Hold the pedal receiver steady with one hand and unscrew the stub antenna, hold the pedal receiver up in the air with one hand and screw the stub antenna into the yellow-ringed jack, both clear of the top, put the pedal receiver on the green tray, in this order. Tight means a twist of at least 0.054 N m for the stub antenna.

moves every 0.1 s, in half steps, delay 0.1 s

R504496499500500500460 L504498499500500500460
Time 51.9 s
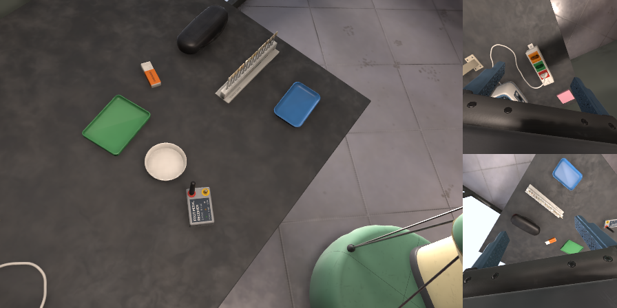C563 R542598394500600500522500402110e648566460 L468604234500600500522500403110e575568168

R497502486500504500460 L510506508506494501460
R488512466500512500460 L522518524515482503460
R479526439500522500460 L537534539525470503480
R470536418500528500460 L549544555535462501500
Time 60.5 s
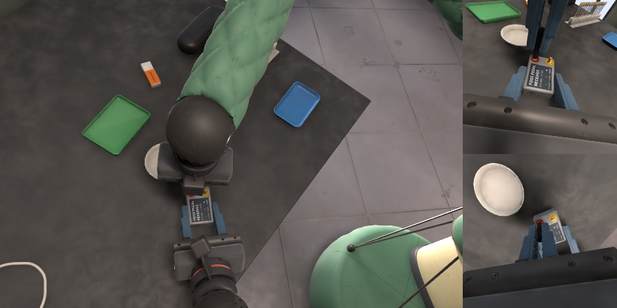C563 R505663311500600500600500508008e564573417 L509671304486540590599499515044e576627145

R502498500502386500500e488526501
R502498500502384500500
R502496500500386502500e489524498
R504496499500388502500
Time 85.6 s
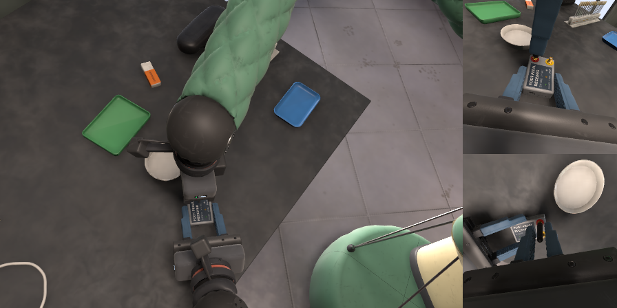C563 R505663310500600500493500600017e565569416 L510671304486541590599500515044e577628145

R504496499500610500500
R502496498500612500500
R502496500500612500500e495478477
R502496498500610500500
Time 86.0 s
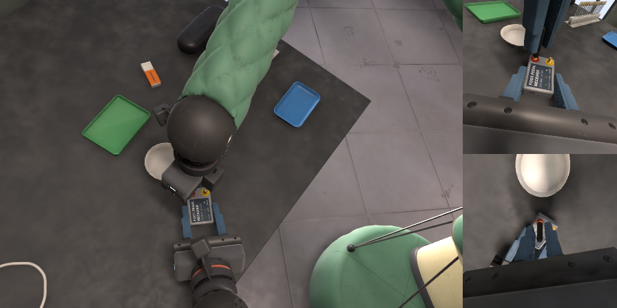C563 R505663310500600500567500574017e566564413 L510671304486541590599500515044e577628145

R502498500500610500500e490494484
R502496500500606500500
R502498500500606500500e492490481
R503496497500610500500
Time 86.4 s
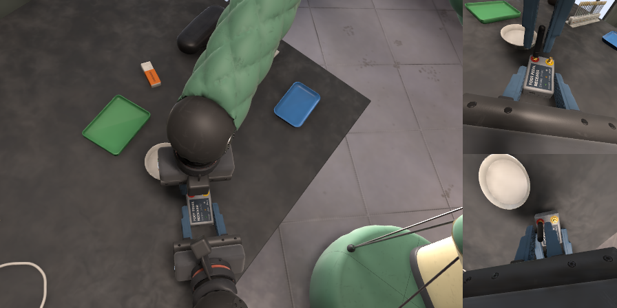C563 R505663310500600500600500506017e567560411 L510671304486541590599500515044e577628145

R503496497500608500500
R502496500500612500500
R502496500500612500500
R502496500500610500500
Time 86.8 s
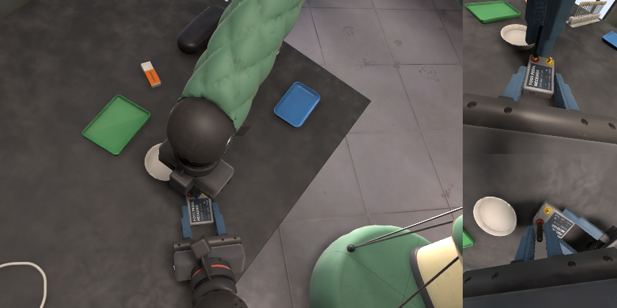C563 R505663310500600500574500433017e568553407 L509671304486541590599500515044e576628145

R502496500500612500500
R504496499500610500500
R503496497498610500500
R502496498500610500500
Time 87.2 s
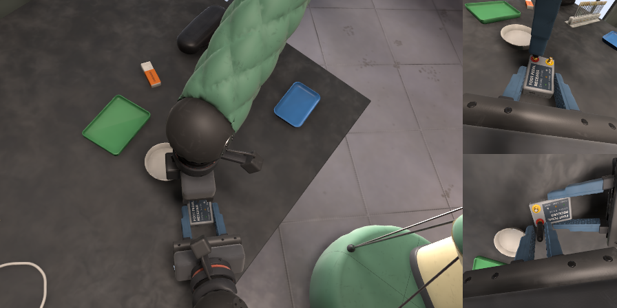C563 R505663310500600500504500400017e570544400 L510671304486541590599500515044e576628145

R502496500500608500500
R502496500500604500500e493488469
R502496500500602500500e488508490
R502498502500606500500e488502482
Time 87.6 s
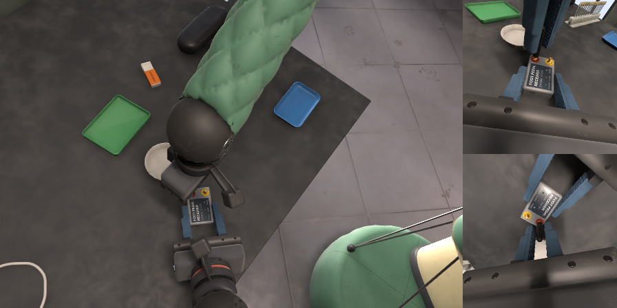C563 R505663310500600500433500426017e573536392 L510671304486541590599500515044e576628145

R502496500500608500500e489496476
R503496497500610500500e488502482
R503496497500588500500e486510493
R502496498500550502500
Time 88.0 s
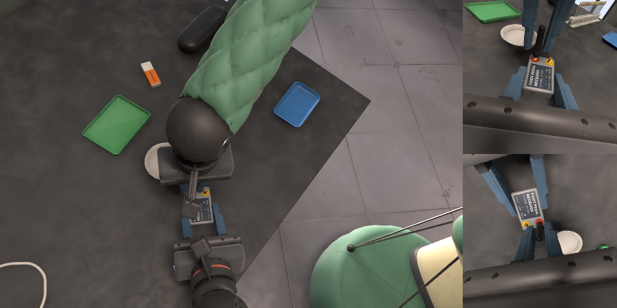C563 R505663310500600500400500494017e573534390 L510671304486541590599500515044e576628145

hold
hold
hold
R504498499500492500483e482526510
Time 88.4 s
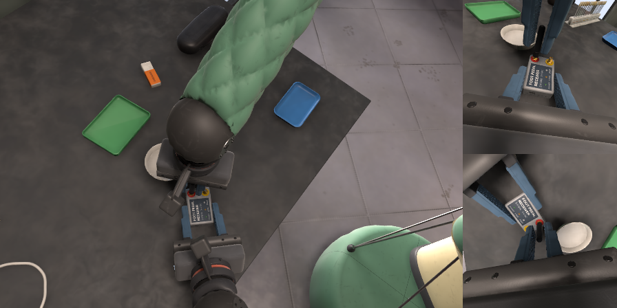C563 R505663310499600500401499516017e573533389 L510671304486541590599500515044e576628145

R504498499500480500500e476544530
R504498501500452500500e471564547
R502498502500424500500
R502498500500404500500e472570543
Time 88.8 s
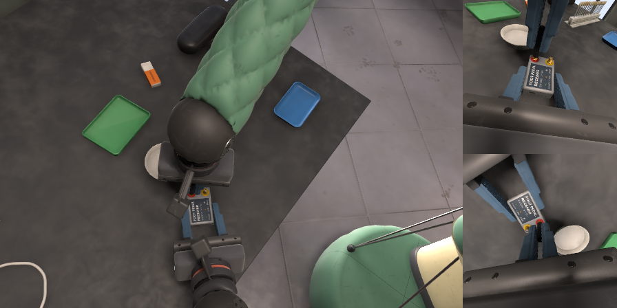C563 R506663310500600500400500499008e571539396 L510671304486541590599500515044e576627145

R502498498500394500500e468588552
R502498500500390500500
R502498500500392500500e477562527
R502498500500388502500
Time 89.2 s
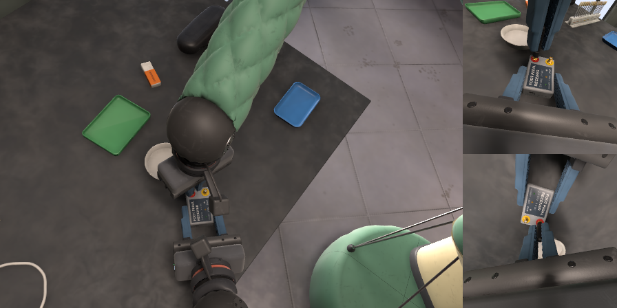C563 R506663310500600500426500433008e568553407 L509671304486541590599500515044e576627145

R502498498500390500500
R502498500500392500500
R502498500500394502500e485522499
R502498500500394502500
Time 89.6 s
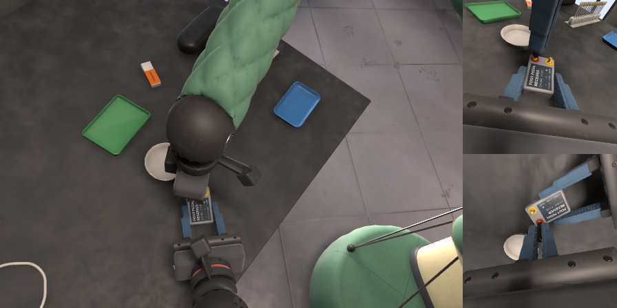C563 R506663310500600500495500400008e567561412 L509671304486541590599500515044e576628145

R502498498500394500500
R502498498500390500500
R502498498500390502500e482538504
R502498498500388502500
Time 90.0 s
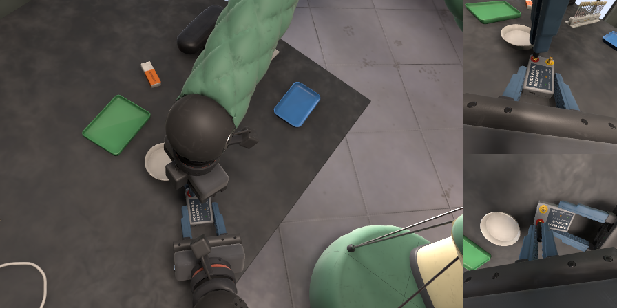C563 R505663311500600500566500425008e566565414 L509671304486541590599500515044e576627145

R502498500500390500500
R503498497500390500500e486530503
R503498497500388502500
R503498497500390500500e486532503
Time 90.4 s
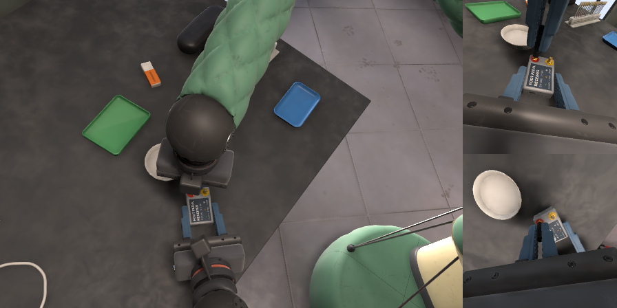C563 R505663310500600500600500495008e565570416 L509671304486541590599500515044e576628145

R503498497500392500500
R502498500500394500500
R502498500500394500500
R502498500500392500500e492500490
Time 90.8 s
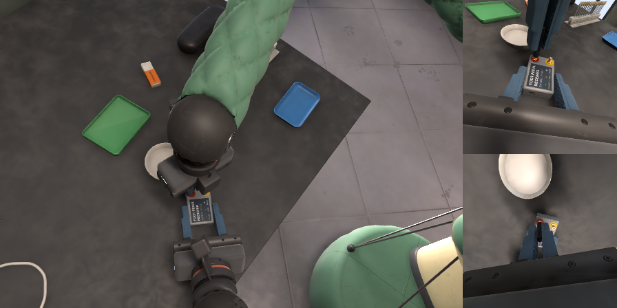C563 R505663310500600500575500566008e564574418 L510671304486541590599500515044e577628145

R504498499500396500500
R504496499500392502500
R502496500500390500500
R502496500500390500500
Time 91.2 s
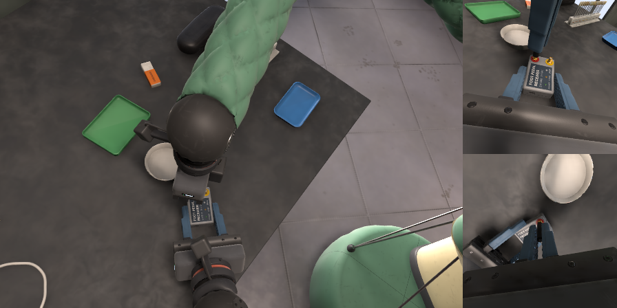C563 R505663310500600500508500600008e564575418 L510671304486541590599500515044e576628145

R502494500500390500500e487524499
R504494499500408502500
R504494499500450500500
hold
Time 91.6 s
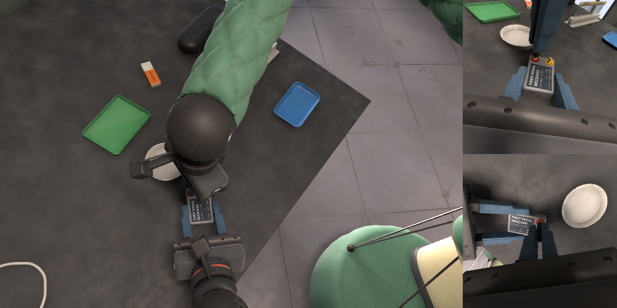C563 R505662310500600500439500579008e564578419 L510671304487541590599500515044e576628145

R502494498
hold
R502496500500502500510
R502498500500504500509e494496489
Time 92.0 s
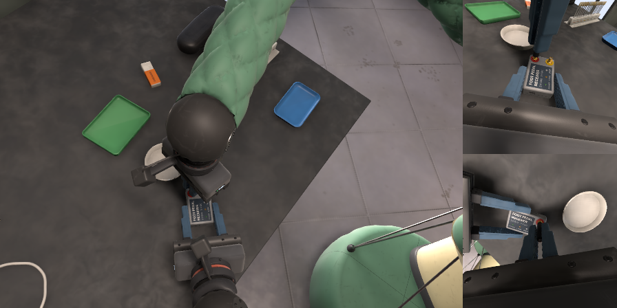C563 R505662310500600500433500575008e564578419 L510671304486540590599500515044e577628145

R504498499500522500500e496474480
R503498497500558500500
R502496498500586500500
R502498500500600500500
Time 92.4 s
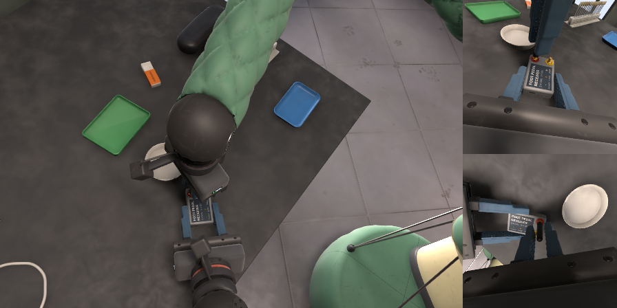C563 R506663310500600500449500586017e564573418 L510671304486541590599500515044e577628145

R502496500500608500500
R502496500500608500500e493482479
R502496500502610500500
R504496499500610500500
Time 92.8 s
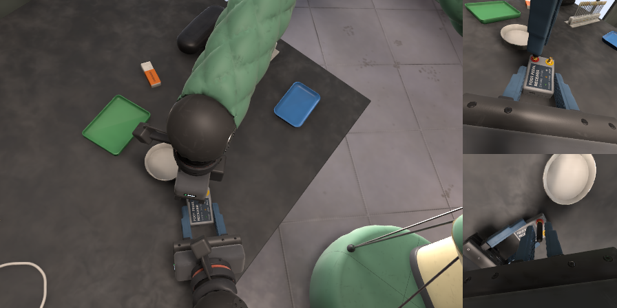C563 R505663310500600499522501598017e565568416 L510671304486541590599500515044e577628145

R503496497500612500500e493482477
R502496500500612500500
R502498500500610500500
R502496500500610500500e492490481
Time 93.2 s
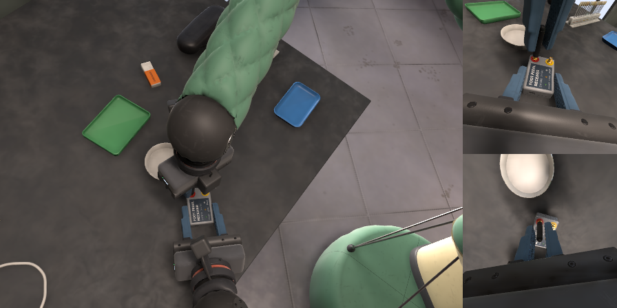C563 R506663310500600500584500553017e566563413 L510671304486541590599500515044e577628145

R502496498500608500500
R502498500500608500500
R502496500500610500500e494476471
R503496497500612500500
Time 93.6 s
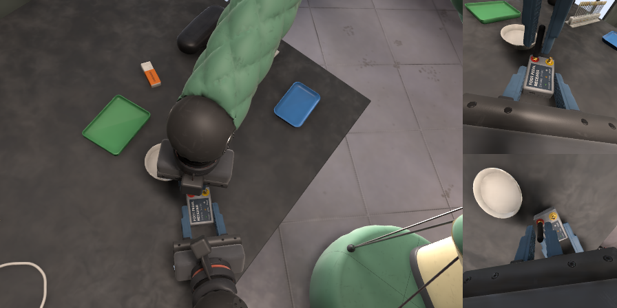C563 R505663310500600500598500479017e567558410 L510671304486541590599500515044e577628145

R502496500500610500500
R502496500500610500500
R502496500500612500500
R503496497500612500500
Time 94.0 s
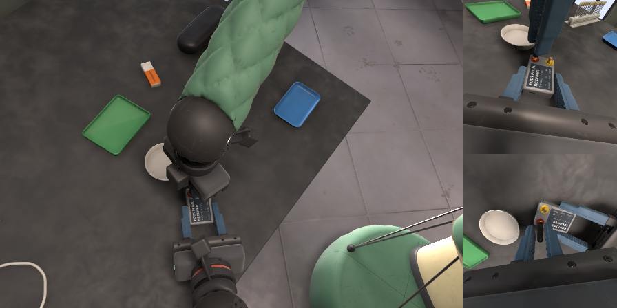C563 R505663311500600500553500415017e569550405 L510671304486541590599500515044e577628145

R504496499500610500500
R502496500500610500500
R502496500500608500500
R502496498500604500500e497474456
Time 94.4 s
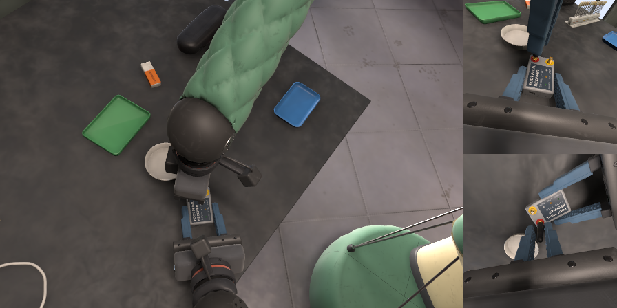C563 R506663310500600500476500403017e571540397 L510671304486541590599500515044e576628145

R502496498500602500500e490500482
R502496500500602500500e487506488
R502498502500602500500e485512497
R503496497500602502500e490500482
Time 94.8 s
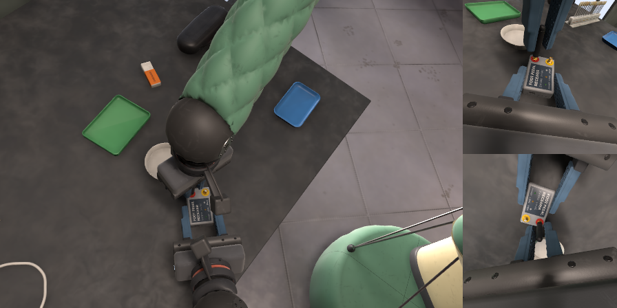C563 R505663310500600500416500445017e572536393 L510671304486541590599500515044e576628145

R504498499500606500500e491496477
R503496497500584500500e489498480
R502496500500540500500
hold
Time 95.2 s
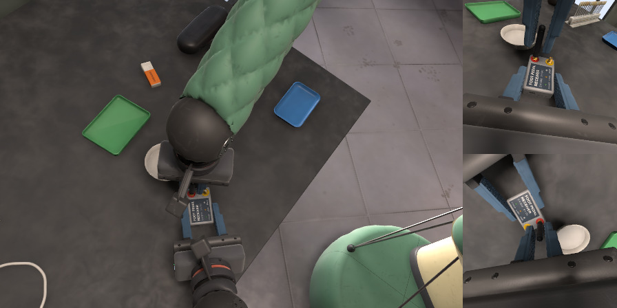C563 R506663310500600500401500511017e573534390 L510671304486541590599500515044e576628145

hold
R502496498500500500483
R502496498500494500500e482522504
R503496497500482502500e478540523
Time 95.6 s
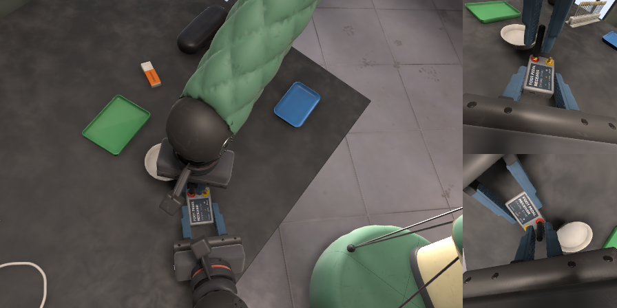C563 R505663310500600500401500515017e573534390 L510671304486541590599500515044e576628145

R503498497500452502500e472558543
R502498500500422500500
R502498500500402500500e471570545
R502498498500394500500e471588553
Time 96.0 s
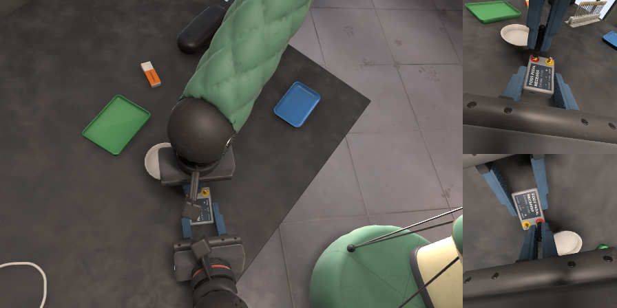C563 R505662310500600500403500475008e571542398 L510671304486541590599500515044e576627145

R502498498500390500500
R502498500500392500500
R502498498500392500500e480548519
R503498497500388500500
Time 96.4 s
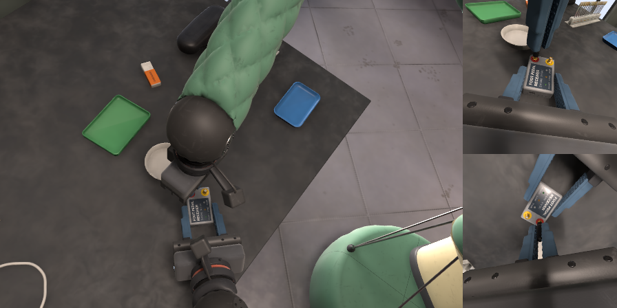C563 R505662310500600500448500414008e568555408 L509671304486541590599500515044e577628145

R502498500500390500500e485530507
R502498500500394500500
R502498500500394500500
R502498498500394502500
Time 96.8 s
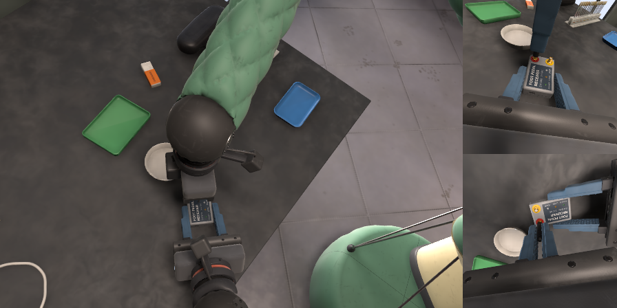C563 R505662310500600500524500403008e567561412 L510671304486541590599500515044e576627145

R502498500500390502500
R502498498500390502500e484534503
R502498498500390500500
R502498500500390500500
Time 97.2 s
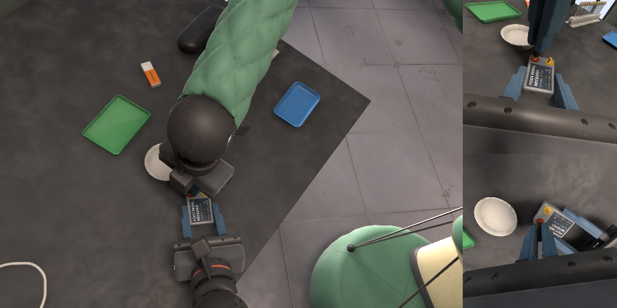C563 R505662310500600500585500448008e566566414 L509671304486541590599500515044e576628145

R502498498500390502500e487530505
R503498497500390502500
R502498498500390502500e486532501
R502498498500390500500
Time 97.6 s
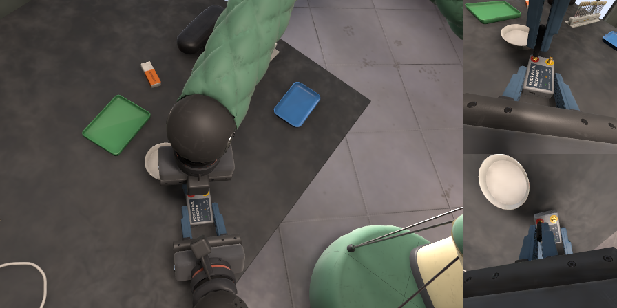C563 R505662310500600500597500524008e565571417 L509671304486541590599500515044e577628145

R502498500500392500500
R503498497500394502500
R504498499500392502500e492498490
R502498500500394500500
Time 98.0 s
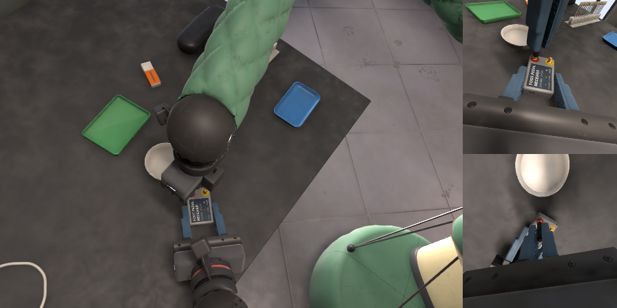C563 R505662310500600500553500585008e564575418 L509671304486541590599500515044e577628145

R502498498500390500500
R502496498500392500500
R502496500500392502500
R502494500500392502500
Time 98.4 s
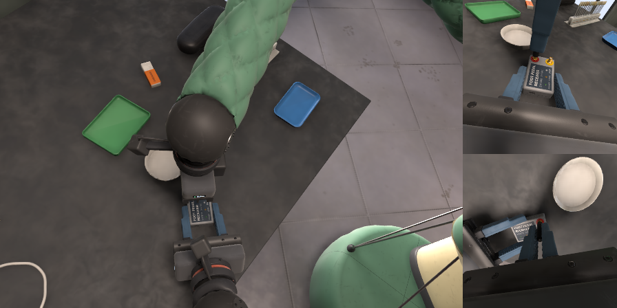C563 R505662310500600500477500597008e564575418 L510671304486541590599500515044e577628145

R504494499500414500500
R503496497500454500500
hold
hold
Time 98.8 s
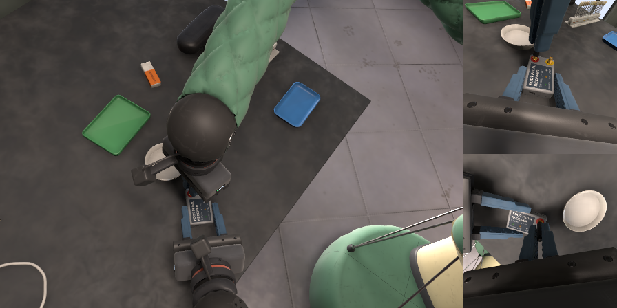C563 R505662310500600500434500575008e564577419 L509671304486541590599500515044e577628145

R502494500500500500500e493492487
R502490500e497480484
R502488500e496478482
R502486498e497482484 L502496500
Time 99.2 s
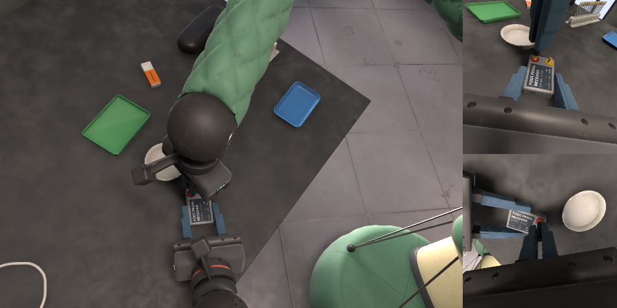C563 R505661310500600500434500575008e565574418 L510671304486541590599500515044e577628145

R504480499 L502488500
R506470499 L502478500
R513458501 L504462499
R519450502 L504452499
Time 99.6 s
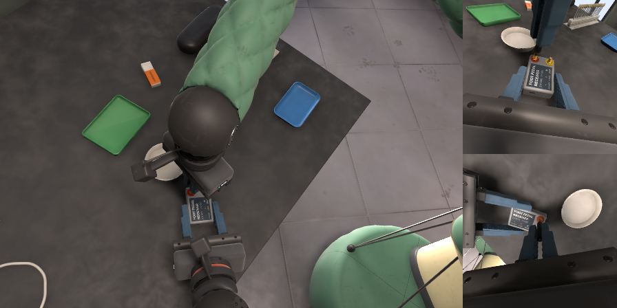C563 R506657310500600500434500575008e566570418 L509669304486541590599500515044e576627145

R523444501 L502446500
R523448501 L502446498
R520454500 L502452498
R518464500e499496494 L502460498e497486505
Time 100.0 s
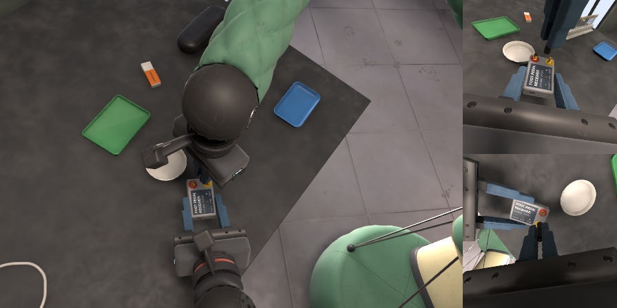C563 R510647311499600500434500575008e570567420 L510658304486541590599500515044e577620144

R513474501 L502470500e497492505
R508484500 L502480500e495502507
Le495514507
L502494500
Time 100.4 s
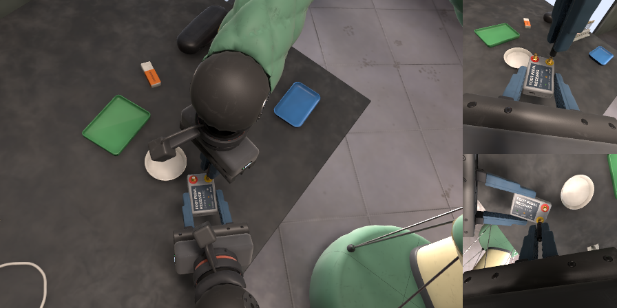C563 R512643311500600500434500575008e572565421 L509654304486541590599500515044e577615144

hold
hold
R504500499
R502504502
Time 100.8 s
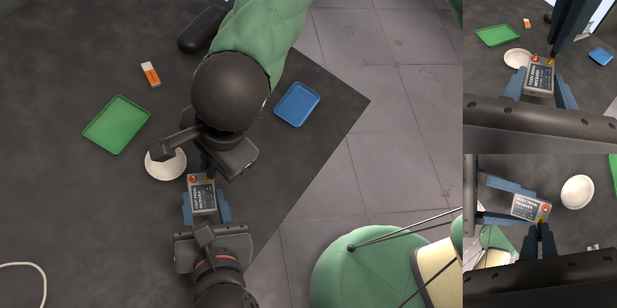C563 R512643311500600500434500575008e572566421 L509653304486541590599500515044e577615144

R502504502
R502504500
R502502498
R502502498
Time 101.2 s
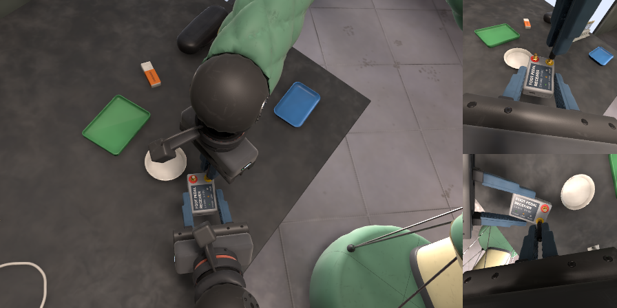C563 R512644311500600500434500575008e572567421 L509654304486541590599500515044e577615144

R502502500
R502502500
R502500500
hold
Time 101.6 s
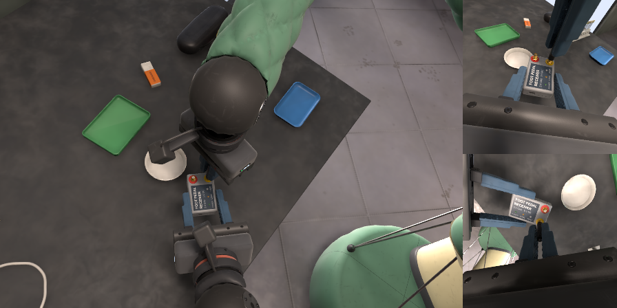C563 R512645311500600500434500575008e572567421 L509654304486541590599500515044e577615145

hold
R504498499500528500500
R504500499500558500500
R502500500500588500500
R502498498502604500500e495476478
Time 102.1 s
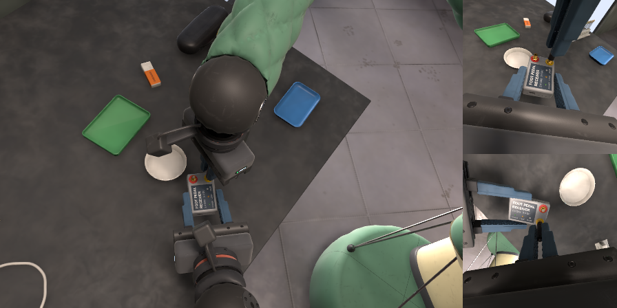C563 R512645312500600499449500586008e572565421 L509654304486541590599500515044e577615145

R503498497502614500500
R503498497500616500500 L503494497
R502498500500614500500e497474478
R502498500500616500500
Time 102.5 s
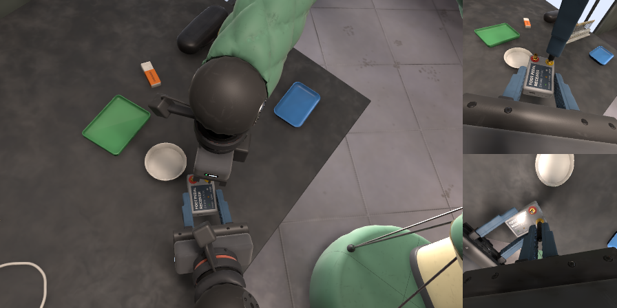C563 R512645311500600500524500597008e574559418 L509654304486541590599500515044e577615144

R502500500502614500500
R502500500502614500500
R503498497502614500500
R504498499500616502500
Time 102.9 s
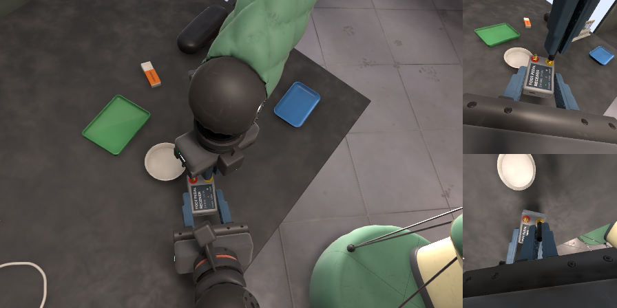C563 R512645311500600500588500548008e576551414 L509654304486541590599500515044e577614145

R504498499500614502500
R502500500500614500500
R502498500500614500500
R502500500500616500500
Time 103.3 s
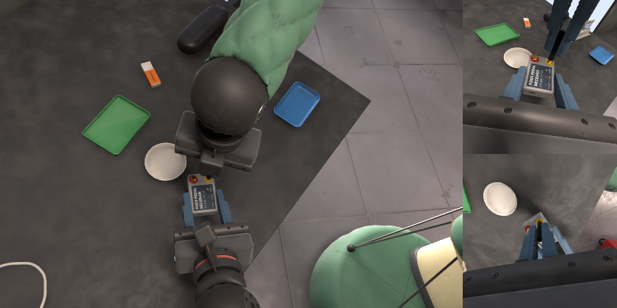C563 R512645311500600500595500469008e580542408 L510654304486541590599500515044e577614145

R502498500502614500500
R502498498502614500500
R502498498500616500500
R502498500500612500500e501468449
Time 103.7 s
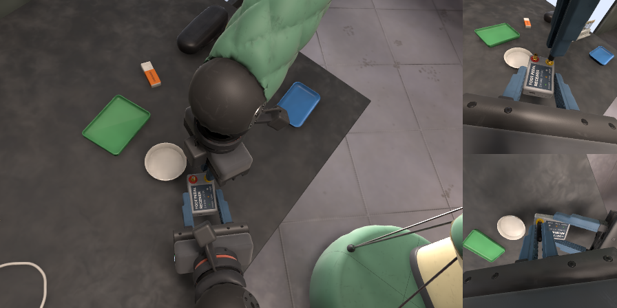C563 R512645311500600500540500409008e583531399 L509654304486541590599500515044e577614145

R502496500500616500500e495488468
R502496500500616500500e488502484
R502496500500616500500e484508491
R502496500500616500500e484508491
